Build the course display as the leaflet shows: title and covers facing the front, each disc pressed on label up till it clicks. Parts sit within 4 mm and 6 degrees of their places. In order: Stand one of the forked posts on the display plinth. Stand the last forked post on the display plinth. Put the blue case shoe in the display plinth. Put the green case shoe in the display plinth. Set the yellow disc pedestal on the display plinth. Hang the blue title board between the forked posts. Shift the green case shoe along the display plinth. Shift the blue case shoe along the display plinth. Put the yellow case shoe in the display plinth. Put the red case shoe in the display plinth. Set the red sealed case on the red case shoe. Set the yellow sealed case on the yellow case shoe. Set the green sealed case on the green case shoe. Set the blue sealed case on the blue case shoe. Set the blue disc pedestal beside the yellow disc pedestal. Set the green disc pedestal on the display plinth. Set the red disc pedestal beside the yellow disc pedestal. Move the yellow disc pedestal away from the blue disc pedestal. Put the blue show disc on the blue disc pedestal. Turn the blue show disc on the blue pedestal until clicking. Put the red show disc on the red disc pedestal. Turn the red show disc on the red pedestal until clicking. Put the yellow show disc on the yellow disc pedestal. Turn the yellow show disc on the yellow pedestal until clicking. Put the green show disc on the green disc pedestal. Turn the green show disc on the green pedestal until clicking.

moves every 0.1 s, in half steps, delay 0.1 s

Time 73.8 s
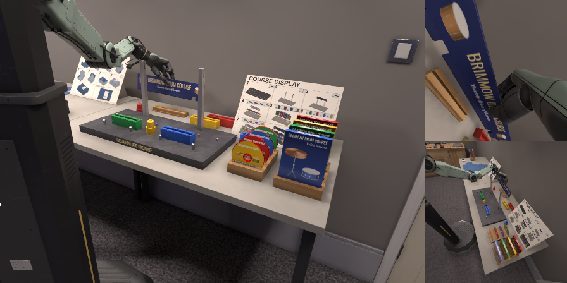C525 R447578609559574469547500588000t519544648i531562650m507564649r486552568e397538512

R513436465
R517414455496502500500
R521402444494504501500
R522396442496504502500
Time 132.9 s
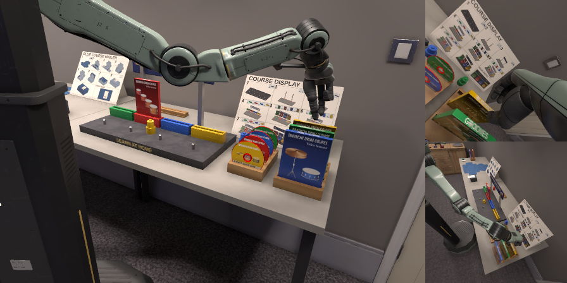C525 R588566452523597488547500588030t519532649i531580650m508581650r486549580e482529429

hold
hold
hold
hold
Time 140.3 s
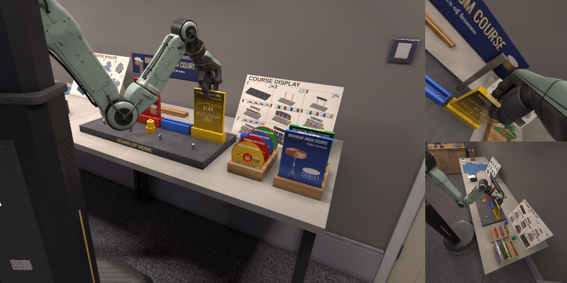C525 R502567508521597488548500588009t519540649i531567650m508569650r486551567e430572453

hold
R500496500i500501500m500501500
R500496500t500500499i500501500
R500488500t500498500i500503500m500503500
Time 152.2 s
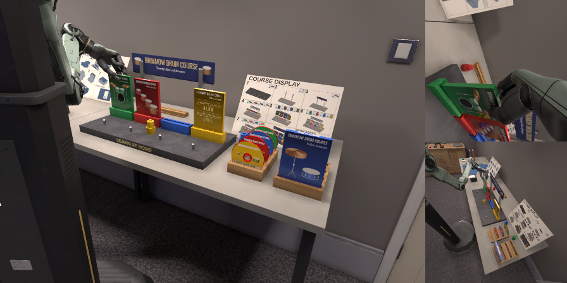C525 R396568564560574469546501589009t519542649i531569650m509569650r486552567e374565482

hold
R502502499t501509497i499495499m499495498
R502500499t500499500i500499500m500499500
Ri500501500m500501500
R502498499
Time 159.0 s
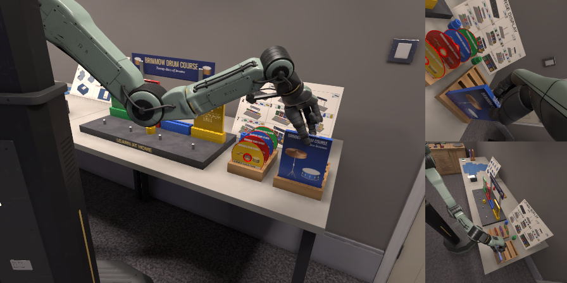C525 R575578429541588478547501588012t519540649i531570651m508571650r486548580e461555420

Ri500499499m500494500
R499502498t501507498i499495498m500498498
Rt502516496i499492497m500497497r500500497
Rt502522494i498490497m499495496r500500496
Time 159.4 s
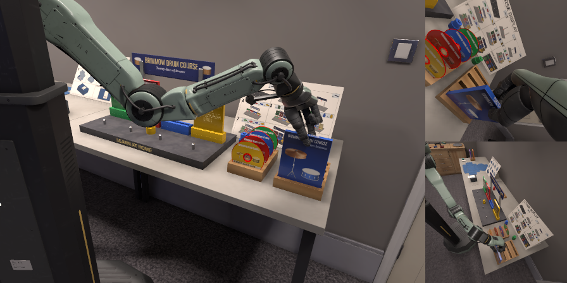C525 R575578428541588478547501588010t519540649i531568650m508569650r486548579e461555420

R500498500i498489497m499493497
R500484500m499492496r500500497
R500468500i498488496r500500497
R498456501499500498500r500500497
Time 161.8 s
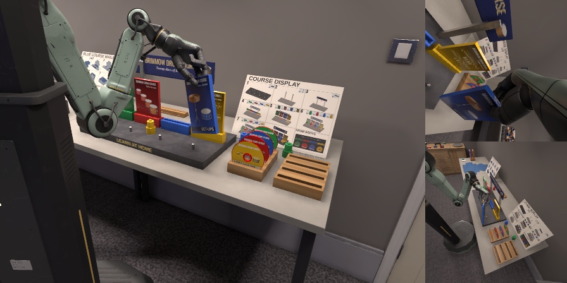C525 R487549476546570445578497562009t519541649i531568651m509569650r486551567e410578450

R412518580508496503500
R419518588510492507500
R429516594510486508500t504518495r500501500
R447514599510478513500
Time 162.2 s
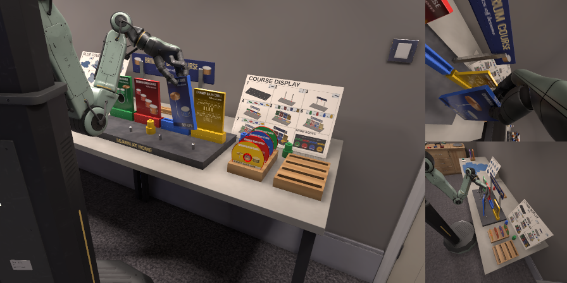C525 R469553495547575453575495566009t519541649i531568651m509570650r486551567e403578454

R472512601511470519500
R492510596510466522500
R502508590510464522500
R504510575509468520500
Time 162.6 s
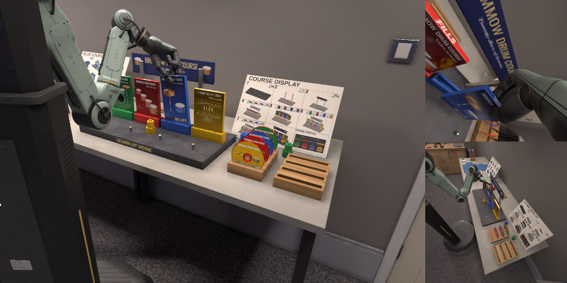C525 R466556517545584469557499582009t519541649i531568651m509569650r486552567e407575462

R503510554507476515500
R503510534506484508500
R500512515
R500510504
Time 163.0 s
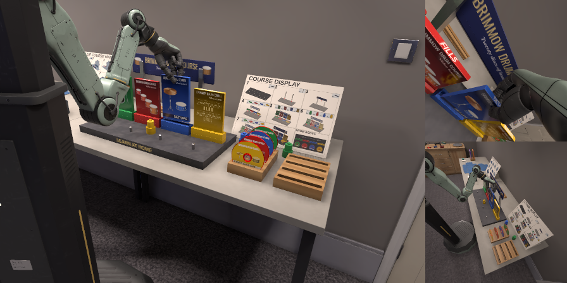C525 R466558525542588478547500588009t519541649i531568651m509569650r486552567e409574464

hold
R500500500
hold
R500500500
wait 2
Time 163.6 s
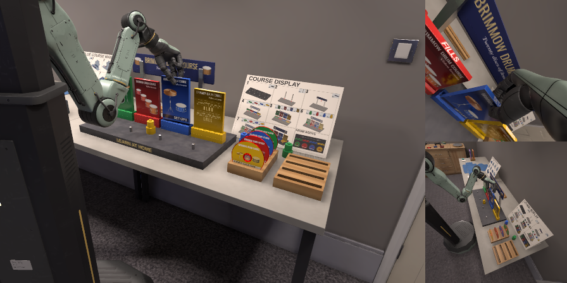C525 R466559526542588478547500588009t519541649i531568651m509569650r486552567e409575463

R497500503498502496500
R493500508499504494500
R491500509498504492500
R492502506498504492500t504518494i497488495
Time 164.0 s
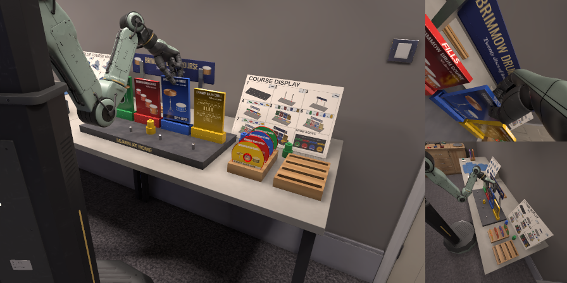C525 R465559527545586476549499587009t519541649i531568651m509569650r486552567e407575463

R495508504
R496514502
R496512502
R496506502502500504500
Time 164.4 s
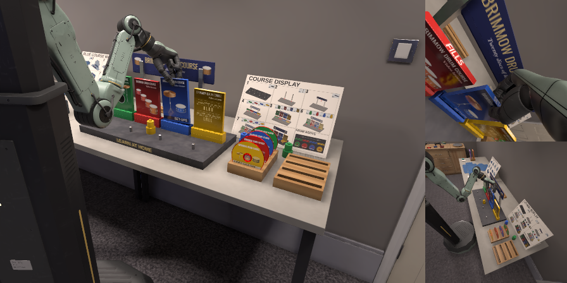C525 R464561527546585475550498587009t519541649i530568650m509569650r486552567e405576461

R504506498503500507500
R513510494504500509500
R513516494503500507500
R508518494
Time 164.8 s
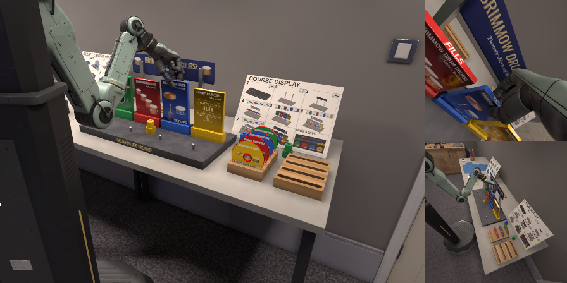C525 R466564527541588478550499587009t519541649i530568650m509569650r486552567e407576460

R505518496503500501500
R502516499
R500510500
R500502500
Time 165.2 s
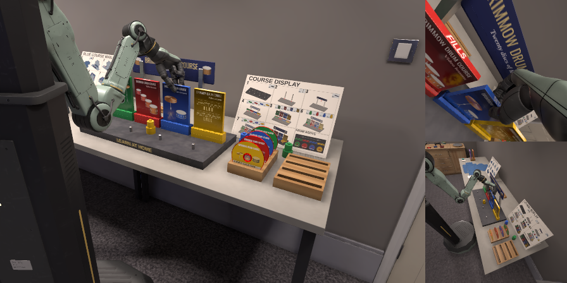C525 R466567526541589479550498587009t519541649i530568650m509569650r486552567e406577457

hold
hold
Rt502509498i499494498m499496498
R500498500t501500500i500499500m500499500
Rt500499500i500501500m500501500
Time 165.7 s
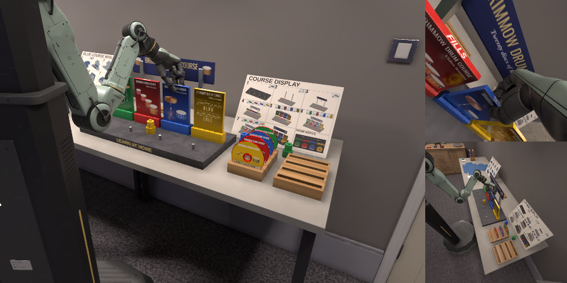C525 R466567526541589479550498587010t519540649i531569651m508569650r486552567e406577457

R500498500
R500496500t500500499i500501500m500501500
R500494500t500499500i500501500m500501500
R500488500t500496500i500505500m500506500r500500501
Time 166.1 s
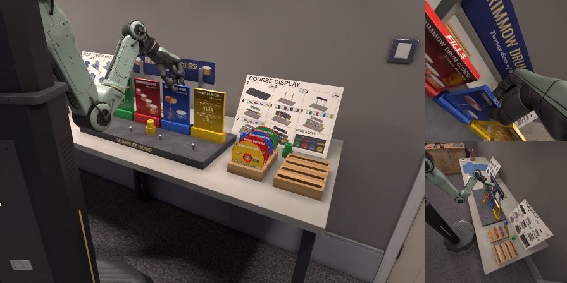C525 R466566526541589479550498587013t519538649i531570651m509571651r486552567e406577458

R500480500t500492499i500509499m500508499r500498505
R500470500t500491499i500511499m500510499r500499506
R501462497t500490500i500512500m500510500r500499506
R510458489499502498500t500491500i500511500m500510500r500499506
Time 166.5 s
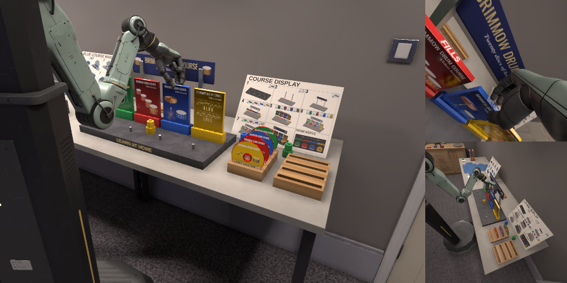C525 R466560526541589479550498587033t519529648i531581650m509581650r486551573e408575462

R522460477500506496500t501495500i500507500r500498505
R541458459503510492500r500498505
R556458441504514489500
R570460432504516489500m499500500
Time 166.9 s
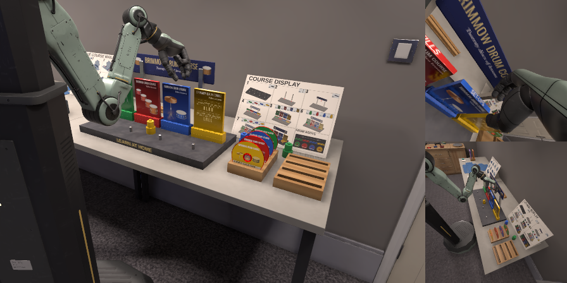C525 R475551517544587478555493583045t520524648i531588650m509588650r486548579e413573464

R581462432507518490500
R594474446507516497500
R605490460509512505500
R617506477510510513500
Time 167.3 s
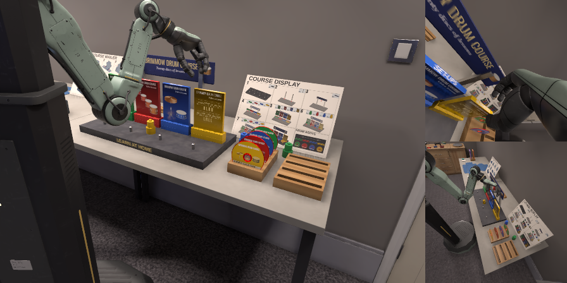C525 R495545505543588478564488576045t520524648i531588650m508588650r486548580e424571461

R622520492511506519500
R621532504511502524500
R615540511512498525500
R601552513512490525500
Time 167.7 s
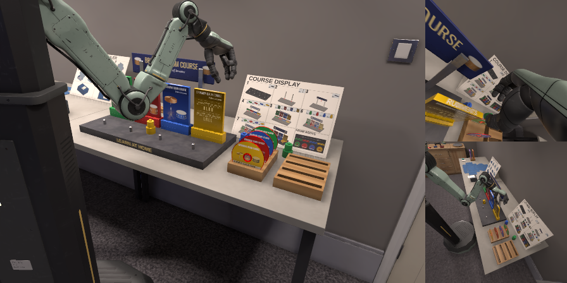C525 R520552505526595484568494573045t520524648i531588650m508588650r486548580e442563459

R585562513511484524500
R569576512510476522500
R552588511510466517500
R535596510509460516500
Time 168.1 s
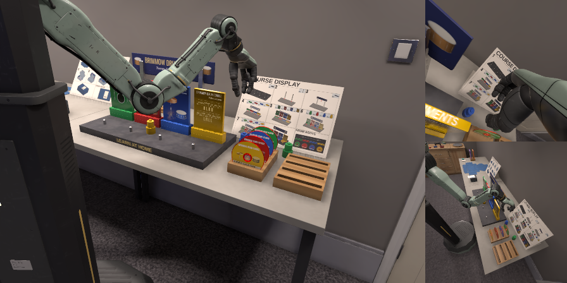C525 R536568508510599493554501584045t520524648i531588650m508588650r486548580e452558455

R522600510509460514500
R515602509508462512500
R510600507506468508500
R505590506505478506500
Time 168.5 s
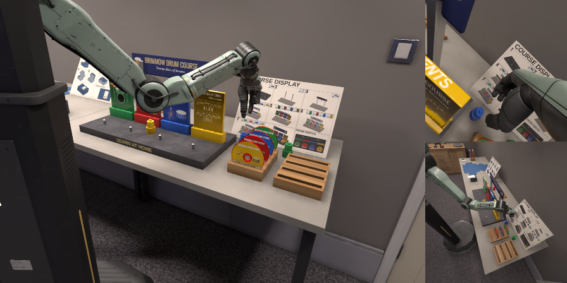C525 R540590509502600499529501596045t520524648i531588650m508588650r486548580e457555451

R502572504503488503500
R499552503502494499500
R497532503
R497518503
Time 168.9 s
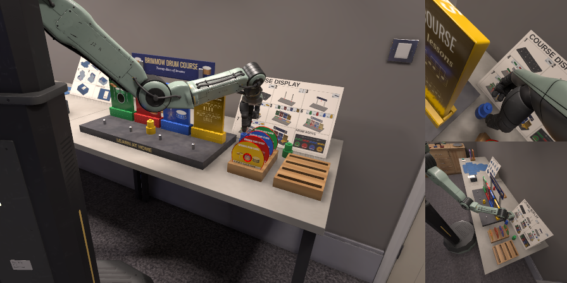C525 R540602510500600500523500597045t520524648i531588650m508588650r486548580e458555451

R498508501500500500500
hold
R498500501
hold
hold
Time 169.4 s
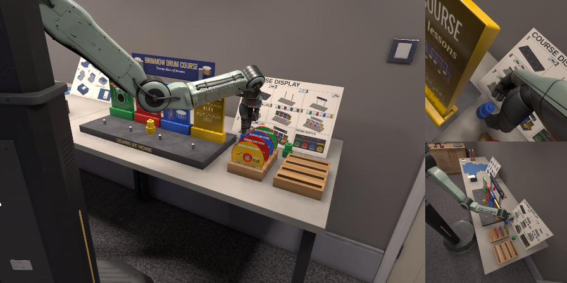C525 R540603510500600500523500597045t520524648i531588650m508588650r486548580e457555451

R500502500t500499500
R500512500t500503500i500497500m500497500
R499522503t500504500i500495500m500495500
R499530503
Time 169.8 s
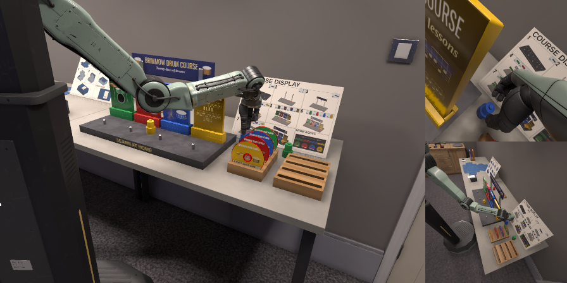C525 R540605510500600500523500597043t520525648i531587650m508587650r486548580e457555451

R498530501500498500500t500503500i500495500m500495500
R499526498t500503500i500496500m500495500
R500518500i500495500
R500510500t499503500i500495500m500495500
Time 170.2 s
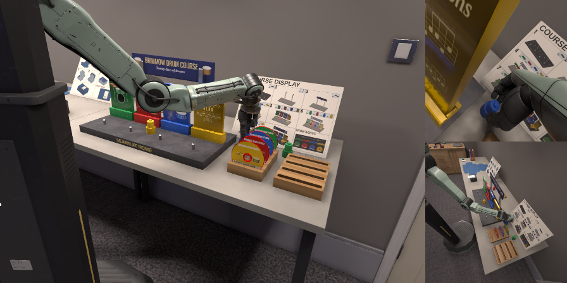C525 R540611510500600500522500598032t520529648i531581650m508580650r486548580e457555451

Rt499503500i500495500m500495500
Rt500503500i500495500
Rt500503500i500495500m500495500
Rt500499500i500498500m501500500
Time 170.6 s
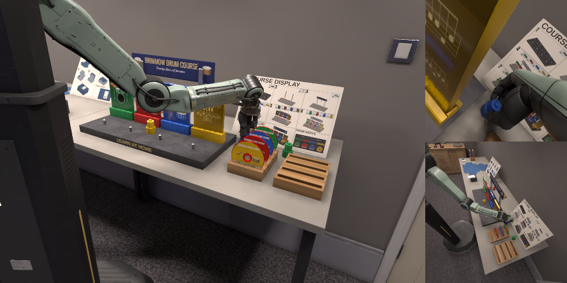C525 R540611510500600500522500598025t519532648i531575650m508576650r486548580e457555451

Rt501506499i500498499m500498499r500500499
Rt501513497i499496498m500495497r500500497
Rt502519495i499493497m499492496r500500496
R500496500t502516496
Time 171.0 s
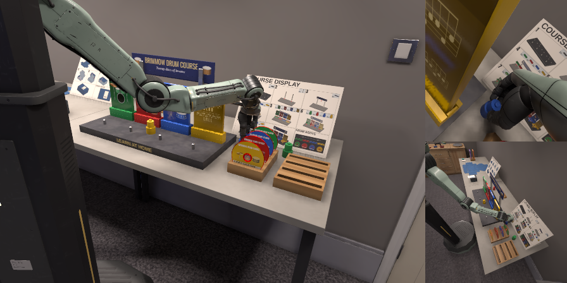C525 R540611510500600500522500598022t519533648i531575650m508575649r486548578e457555451

R499482498t502516496i499491498m500492497r500500497
R498464496r500500497
R491450486502500499500r500500497
R485440472r500501497
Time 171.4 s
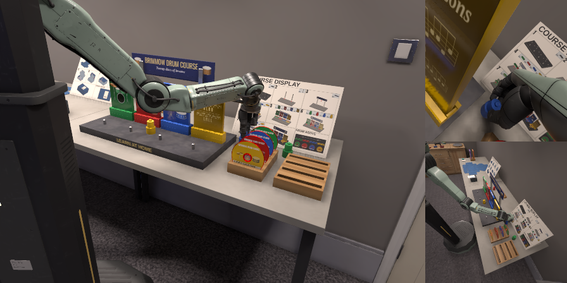C525 R540606510500600500522500598021t519534648i531574650m508574649r486548574e456556450

R475442450504498500500r500501497
R465448428509496500500
R456460410511494499500t502516496r500501497
R448468401508494498500
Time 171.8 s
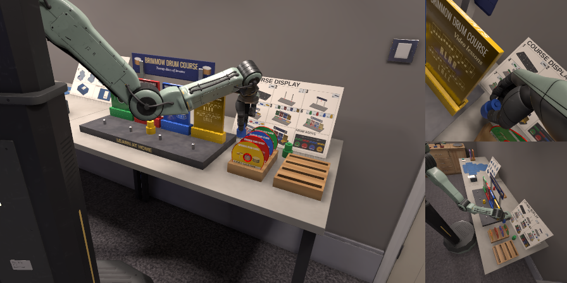C525 R533594497502600505520494598021t519534648i531574650m508574649r486549570e450563441

R438478409509494500500
R431484426507492501500r500502498
R426490448505492502500
R419494473503492503500
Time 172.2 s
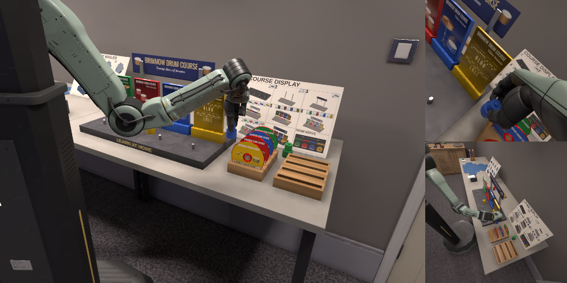C525 R520589480504599512516488598021t519534648i531574650m508574649r486551568e438571432

R410500500502490504500
R401504519500490504500
R395506535498490505500
R390508544496490506500
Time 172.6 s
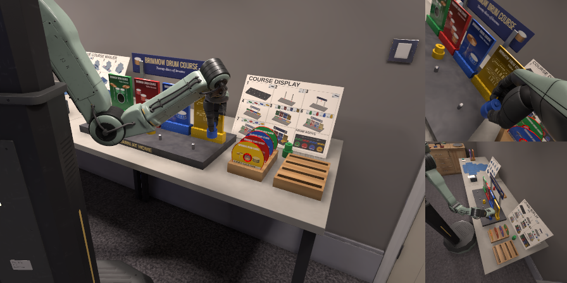C525 R499589481502599513509487599021t519534648i531574650m508574649r486552567e424577432

R389510545495490504500
R389510545493490503500
R390508544492490502500
R394508542489492501500
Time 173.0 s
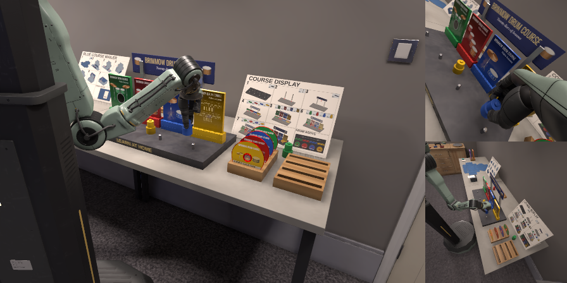C525 R475591490500600508503492600021t519534648i531574650m508574649r486552567e408581433

R406508539489492501500
R422510532494494501500
R444512522496496500500
R463512515496496500500
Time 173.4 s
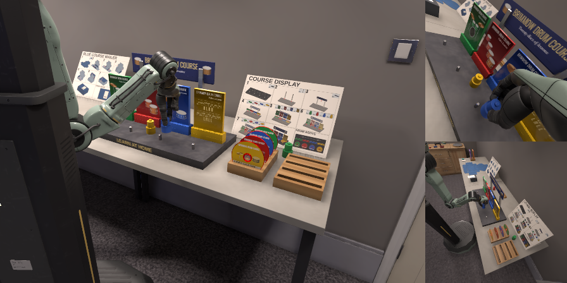C525 R456593498500600501498499600021t519534648i531574650m508574649r486552567e398582431

R480512509
R495512503
hold
hold
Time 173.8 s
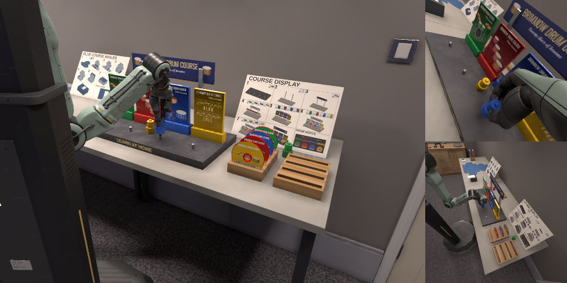C525 R453595499501600499497501600021t519534648i531574650m508574649r486552567e396582430

hold
hold
hold
R499502503503500503500
R500504504504500505500
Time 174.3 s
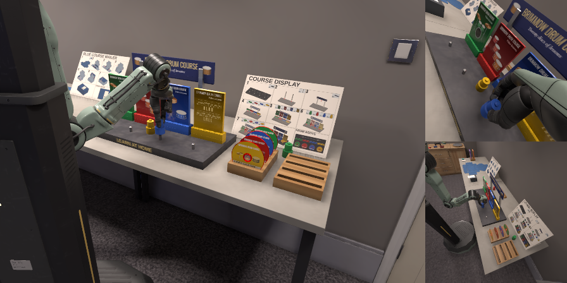C525 R453596499500600501496499600021t519534648i531574650m508574649r486552567e396582430

R499510503t503516496i498491497m499493498
R501516502
R500522500
R500524500
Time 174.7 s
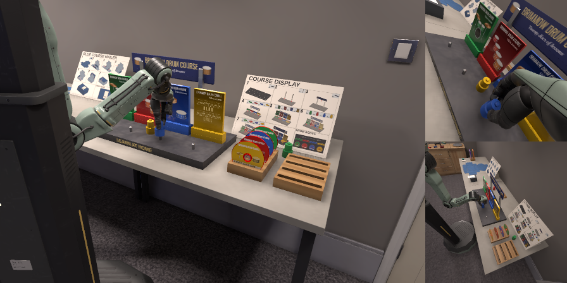C525 R453599500498600501497499600021t520534648i531574650m508574650r486552567e395582430

R499524498
R499522498
R500514500
hold
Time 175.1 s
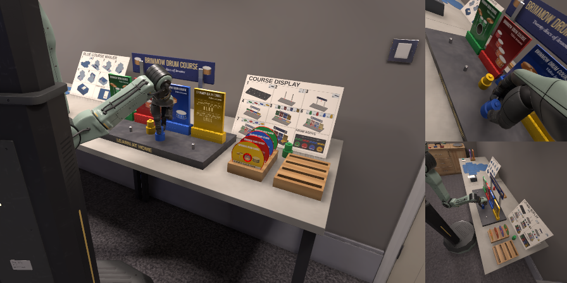C525 R453603500498600501497499600021t520534648i531574650m508574650r486552567e393582428

hold
Rt502512497i499493498m500495498
R500498500t501504499i499498499m500498499
Rt500499500i500501500m500501500
R500496500
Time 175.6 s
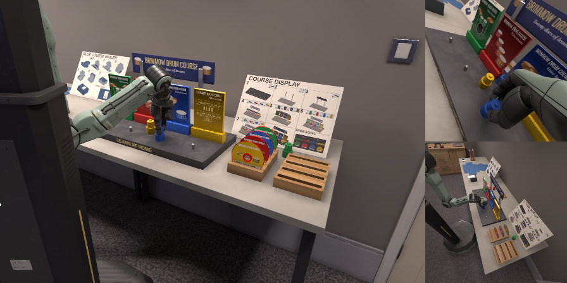C525 R453603500498600501497499600023t520533648i531575650m508574650r486552567e393582428

Rt500499500i500501500m500501500
R500496500i500501500m500501500
R500488500t500497500i500503500m500503500
R500478500t500493500i500508500m500509500r500498504
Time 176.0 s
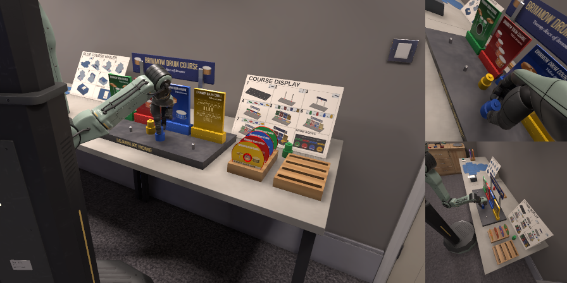C525 R453602500498600501497499600026t520531648i531577650m508576650r486552567e394582429

R500468500t500491500i500511500m500512500r500497507
R502460499r500497509
R515450493503504503500t500497500r500498508
R535442484506510504500t500500501
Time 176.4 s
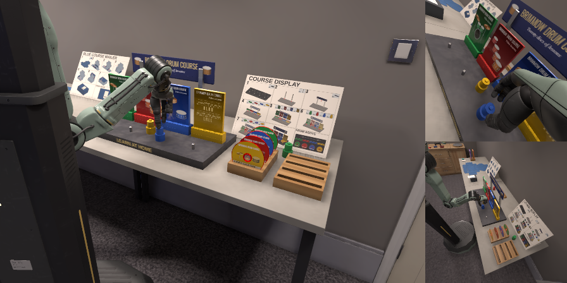C525 R454593499498600503498497600045t520523648i531587650m508588650r487548576e398582431

R561442470508516507500t500501500r500500503
R585448461511522510500t500501500m501500500r500500502
R602456453514526511500
R610464447514528511500
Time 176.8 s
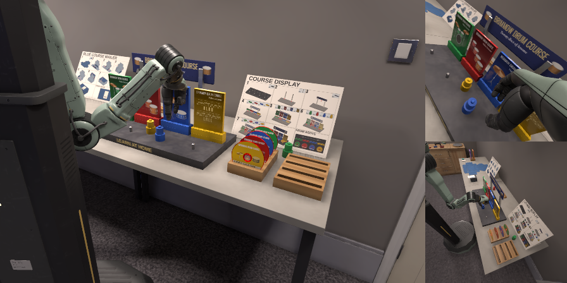C525 R471581491493599512514489598045t520524649i531588650m508588650r487548579e411581433

R613468448511530510500
R615470454510530508500
R616468460506528508500
R617468468503528507500
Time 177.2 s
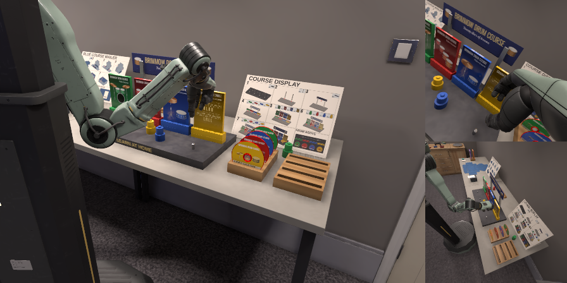C525 R496574481488597523536483592045t520524649i531588650m509588650r487548580e428576431

R619466476498528505500
R620464482493526503500
R619462491488526503500
R621462499486526502500
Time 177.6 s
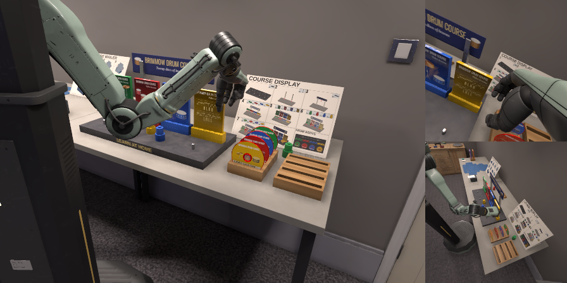C525 R522566476488597522554488583045t520524649i531588650m509588650r487548580e448566431

R622464506483524501500
R622468512480524500500
R620482517479526498500
R615500520481530498500
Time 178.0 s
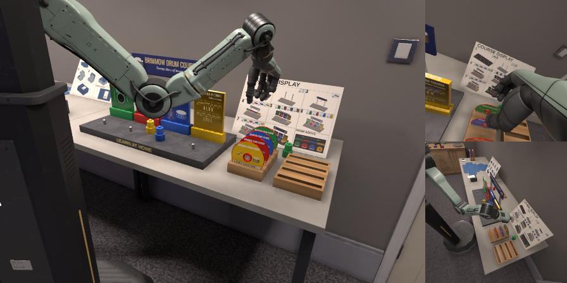C525 R549560477487599511569501573045t520524649i531588650m509588650r487548580e466550437

R601524524483530497500
R589544525486532493500
R572572526489532490500
R557592529491532486500
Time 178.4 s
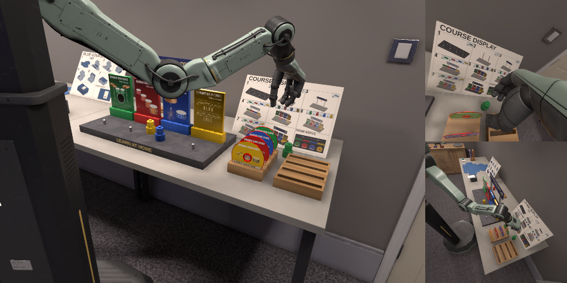C525 R569569481490599503584507554045t520524649i531588650m509588650r487548580e473540443

R547606531494532487500
R540608530494530487500
R533594524494524487500
R527572521498518490500
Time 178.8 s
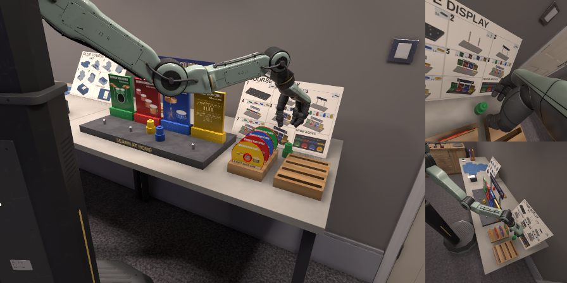C525 R579591486496600501594503535045t520524649i531588650m509588650r487548580e471541449

R519544513498512492500
R510524508
R503510507
hold
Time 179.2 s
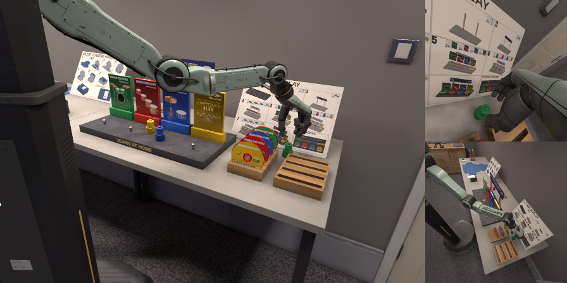C525 R582597488499600500596500529045t520524649i531588650m509588650r487548580e472539451

hold
hold
R500502500
R500510500e500510500
